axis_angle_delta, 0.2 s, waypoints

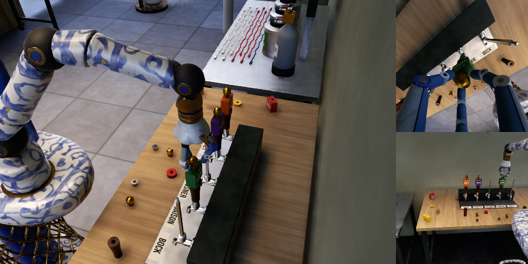R 578 117 307, 0 1 -100, -91 -41 0, 36, tips 0 -25 147, 23 14 146, -23 12 147. Base. Camera 816 -451 941, -28 70 -66, 94 33 -4

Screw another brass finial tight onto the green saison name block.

position: -0.1 0.0 0.0; rotation: 0.00 -0.01 1.00 31.9; gripper: 3.5; thumb: 0.0 0.0 0.0; index: -0.1 -0.1 0.0; middle: 0.0 0.0 0.0
base: 0.0 0.0 0.0
